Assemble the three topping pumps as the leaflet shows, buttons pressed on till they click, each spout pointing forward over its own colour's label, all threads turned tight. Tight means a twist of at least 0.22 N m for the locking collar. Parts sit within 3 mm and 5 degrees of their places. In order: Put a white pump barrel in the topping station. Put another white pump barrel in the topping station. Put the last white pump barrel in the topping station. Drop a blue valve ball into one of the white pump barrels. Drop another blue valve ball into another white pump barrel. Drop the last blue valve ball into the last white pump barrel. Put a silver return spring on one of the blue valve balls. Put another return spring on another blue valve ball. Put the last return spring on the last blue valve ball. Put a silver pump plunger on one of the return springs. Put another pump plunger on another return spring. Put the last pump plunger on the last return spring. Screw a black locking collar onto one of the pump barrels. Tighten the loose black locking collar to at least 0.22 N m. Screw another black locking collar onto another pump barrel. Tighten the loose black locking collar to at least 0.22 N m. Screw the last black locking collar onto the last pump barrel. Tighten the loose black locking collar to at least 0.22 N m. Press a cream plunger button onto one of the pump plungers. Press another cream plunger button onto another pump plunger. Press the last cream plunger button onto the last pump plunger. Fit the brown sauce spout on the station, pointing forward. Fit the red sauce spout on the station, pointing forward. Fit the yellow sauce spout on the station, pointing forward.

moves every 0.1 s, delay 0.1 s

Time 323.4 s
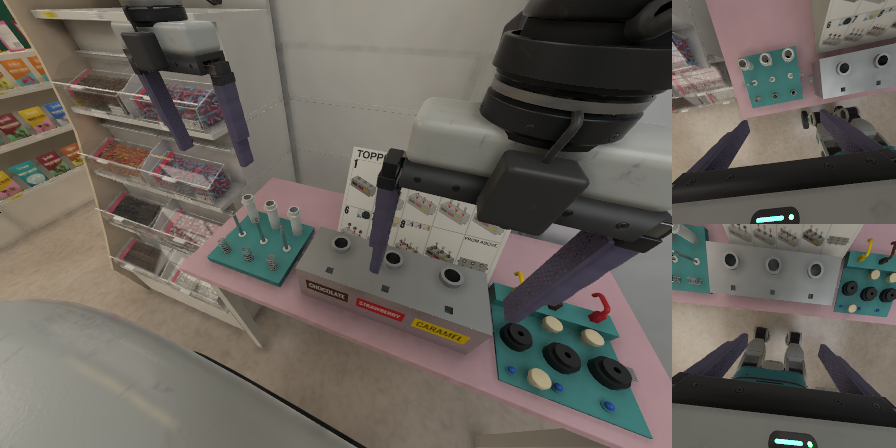C545 R529555282499600500591500460128e598499249 L448548342500600500591500459128e396488287 E524545

B525501523
B512501511
R500500498 L500499499
hold
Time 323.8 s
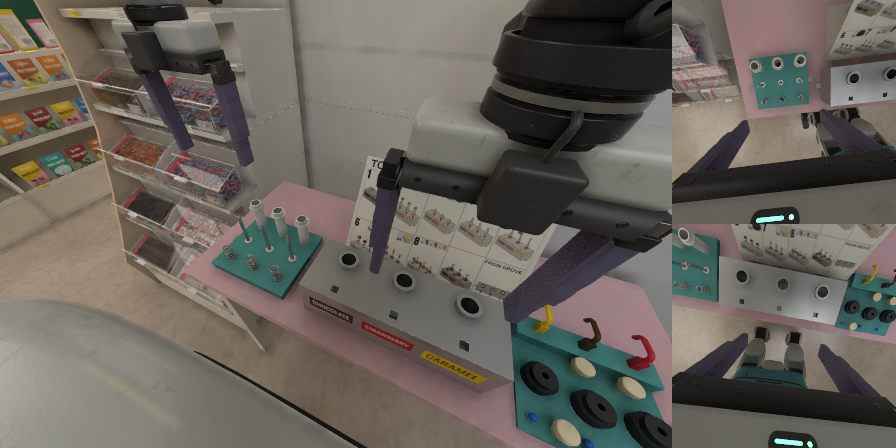C545 R529555282500600500591500460128e598499253 L448548342500600500591500459128e396488288 E524545

hold
hold
hold
hold
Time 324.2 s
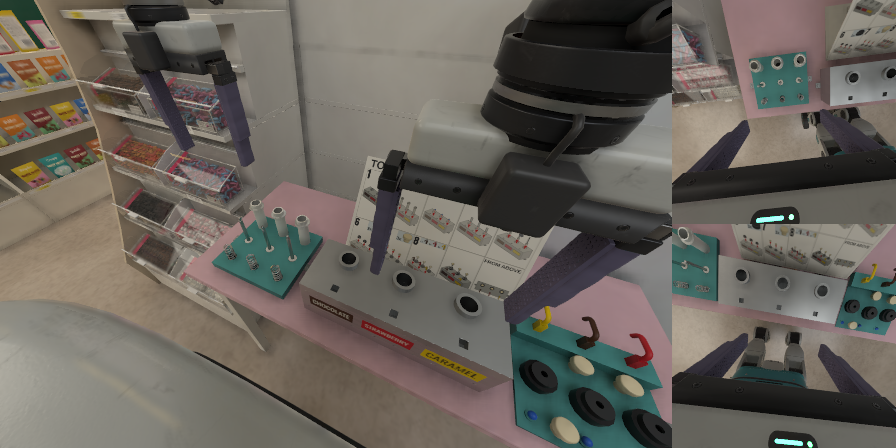C545 R530555282500600500591500460128e598499253 L449548342500600500591500459128e397488288 E524545

hold
E490503
E466510
E437519
E418524
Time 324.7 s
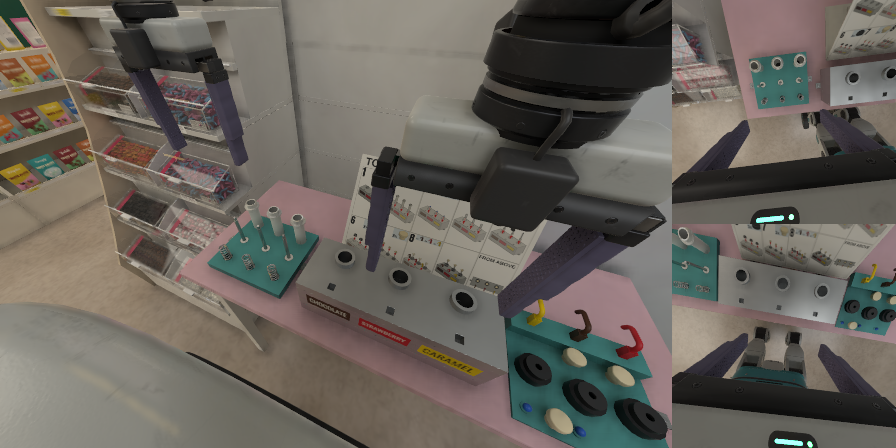C546 R527555283500600500593500464128e597499258 L444548340500600500593500463128e394488284 E521546

E420524
E443517
hold
hold
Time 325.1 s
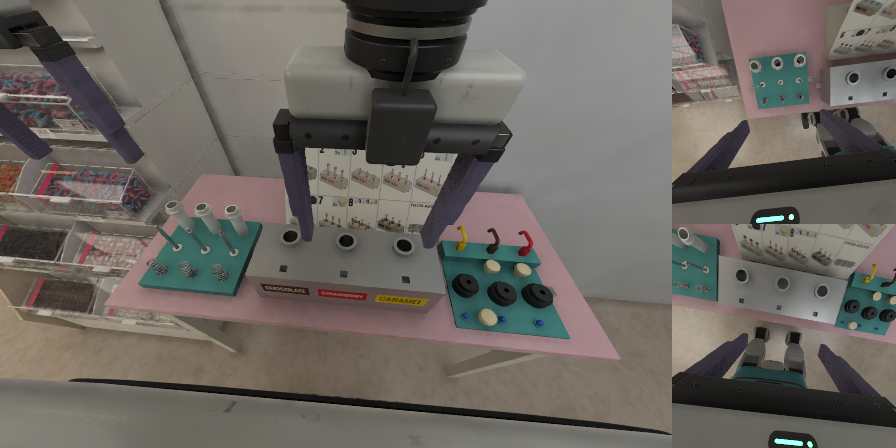C551 R509553290500600500600500495128e583497288 L412546317500600500600500495128e383486248 E502551

hold
hold
hold
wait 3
L499500501501501500500
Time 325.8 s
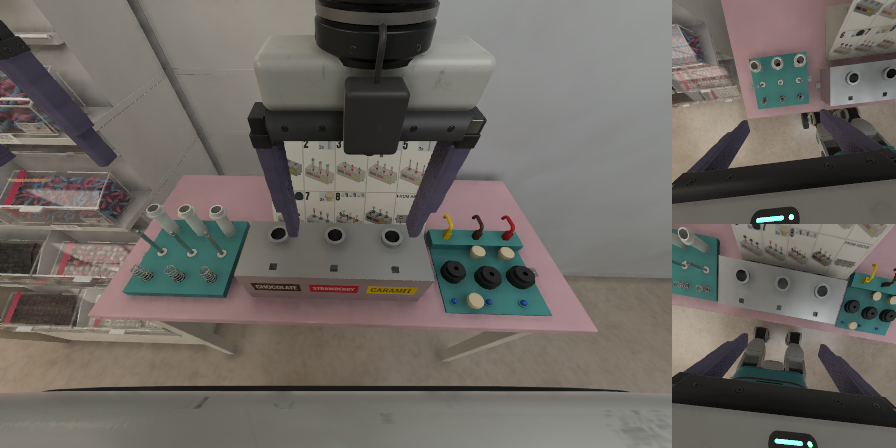C552 R507553290500600500600500500128e581497292 L408546313500600500600500499128e382486243 E500552

L499501501501502500500
L498501501502503499500e500499496
L497501502503504499500
L496501503504506500500e499499492
